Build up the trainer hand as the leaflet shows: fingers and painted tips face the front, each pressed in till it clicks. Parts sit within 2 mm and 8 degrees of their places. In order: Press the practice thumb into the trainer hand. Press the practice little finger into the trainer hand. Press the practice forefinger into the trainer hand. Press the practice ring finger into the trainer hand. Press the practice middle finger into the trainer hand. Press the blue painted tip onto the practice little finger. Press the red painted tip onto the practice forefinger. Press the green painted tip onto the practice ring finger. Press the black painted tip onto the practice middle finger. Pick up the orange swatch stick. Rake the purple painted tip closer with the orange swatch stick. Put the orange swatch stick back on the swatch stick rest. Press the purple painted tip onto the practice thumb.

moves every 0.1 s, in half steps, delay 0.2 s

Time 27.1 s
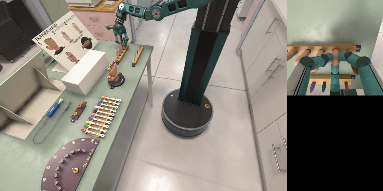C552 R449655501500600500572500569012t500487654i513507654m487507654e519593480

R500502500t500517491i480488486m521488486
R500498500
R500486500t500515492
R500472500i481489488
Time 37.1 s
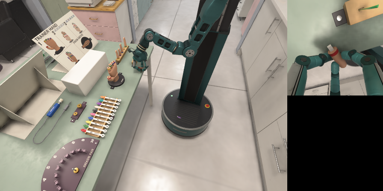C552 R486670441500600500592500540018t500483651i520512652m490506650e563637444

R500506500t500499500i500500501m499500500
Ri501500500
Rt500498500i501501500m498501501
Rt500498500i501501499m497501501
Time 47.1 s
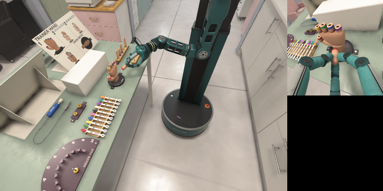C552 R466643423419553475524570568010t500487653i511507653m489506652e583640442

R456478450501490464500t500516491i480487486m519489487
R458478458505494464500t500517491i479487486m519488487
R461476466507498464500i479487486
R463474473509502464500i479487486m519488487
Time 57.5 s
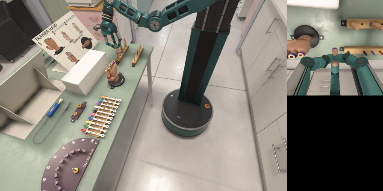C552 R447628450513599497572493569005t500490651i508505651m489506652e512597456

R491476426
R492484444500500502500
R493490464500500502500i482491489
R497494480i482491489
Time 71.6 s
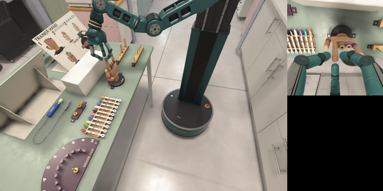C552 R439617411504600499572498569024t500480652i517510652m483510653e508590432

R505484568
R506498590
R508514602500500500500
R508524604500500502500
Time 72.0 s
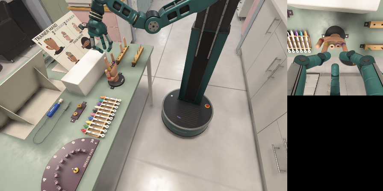C552 R440612423504600499572498569024t500480652i517510652m483510653e507589437

R508534602
R508538602502500502500
R510540602
R508540600
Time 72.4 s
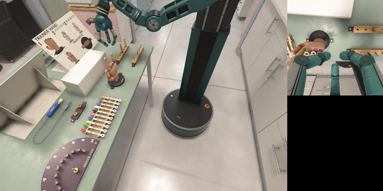C552 R442618446502600499572499569024t500480652i517510652m483510653e509593450

R508542600
R508544600500500502500
R508548598
R506554590502500502500
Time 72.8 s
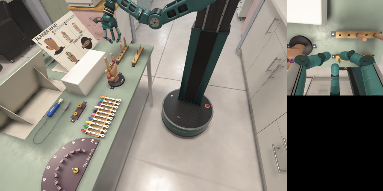C552 R444627468502600499572499569024t500480652i517510652m483510653e513596462

R505560580
R506564562
R504560540
R501552520
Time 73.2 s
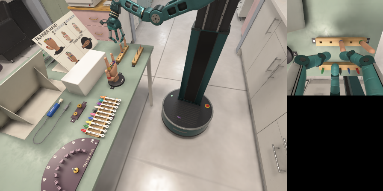C552 R445642489501600499572500569024t500480652i517510652m483510653e517595474

R502538508502500502500
R500522500
hold
hold
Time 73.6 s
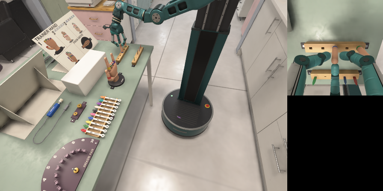C552 R446650491500600500572500569024t500480652i517510652m483510653e518596475

R500498500
hold
Rt500504501i496498501m505497500
hold
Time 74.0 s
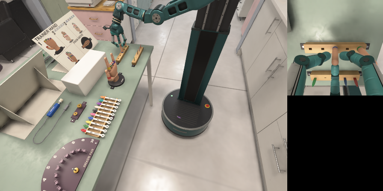C552 R446651491500600500572500569024t500480652i517510652m483510653e518596475

Rt500505500i496498500m505497500
Rt500506500i495497500m505497500
Rt500506500i495497500m505497500
Rt500505500i495497500m505497500
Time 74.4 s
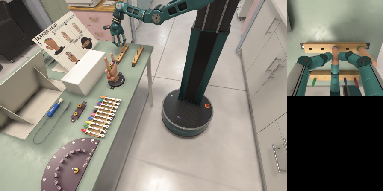C552 R446651491500600500572500569014t500485653i514508653m488507653e518596475

Rt500503498i496497497m505497497
Rt500509495i488493493m513493492
Rt500515491i481489487m520489486
Rt500517491i480488486m522487485
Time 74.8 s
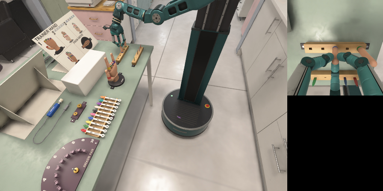C552 R446651491500600500572500569009t500488653i511506653m489506653e518596475

R500492500t500516491
R500480500
R496466496
R493454484
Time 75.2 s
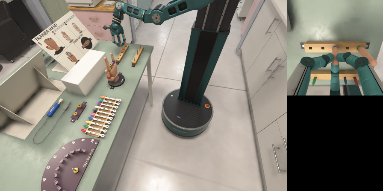C552 R446650491500600500572500569007t500489652i510506652m489506653e518596475

R491448464
R486444441t500512493i484491490m519489487
R483446423500500502500t500510495i487493492m516490489
R479452413
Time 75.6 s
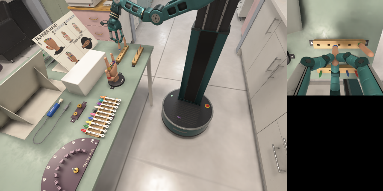C552 R444639486500600500572500569007t500489652i510506652m490506653e517596473

R480460409500500502500i487493492
R480464407
R482470405
R484470403500502500500
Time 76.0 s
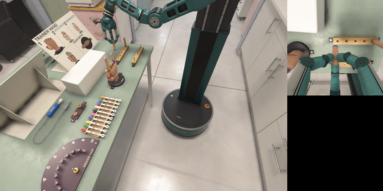C552 R439629467498600501572501569007t500489652i510506652m490506653e513596463

R486472401
R490472402498500498500
R498472404498500494500
R506474410496500492500
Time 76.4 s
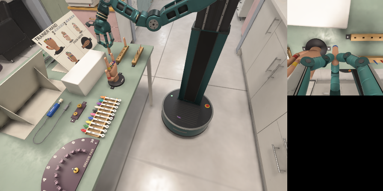C552 R435622442499600500573501569007t500489652i510506652m490506653e509592449

R515476423496498492500
R524480441496498492500
R528484461498500492500
R525490479498500494500
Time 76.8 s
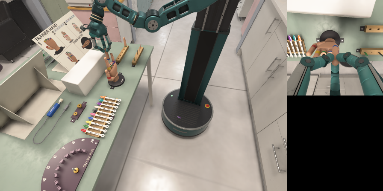C552 R438617425505600498572498569007t500489652i510506652m490506653e507589440

R516496493498500496500i487494493m516490489
Ri487494493m517490489
R502500500i487494493
Ri486494493
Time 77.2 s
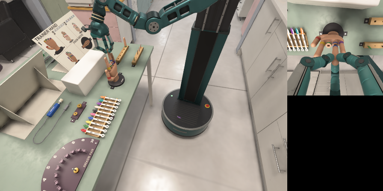C552 R442616422508600497572496569007t500489652i510506652m490506653e507590439

Ri486494493
R500502500i486494493
R500506498i486494492
R500510498i486494492
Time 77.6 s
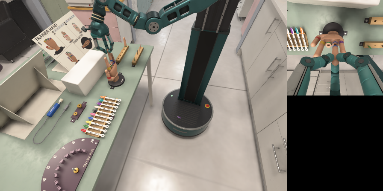C552 R442616422508600497572496569007t500489652i510506652m490506653e507590439

R500514500i486494492
R500514500i486494493
R500514500i486494493
R500516500i486494493m517489489
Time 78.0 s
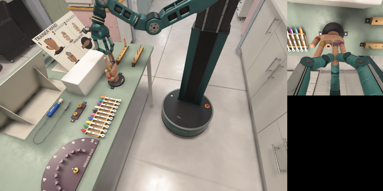C552 R442618422508600497572496569007t500489652i510506652m490506653e508592438

R502516500t499510495i486494493m517489489
R502518500t499510495i486494493m517489489
R500524500t499512494i484493491m519488487
R500526500t499513493i482492490m520487486
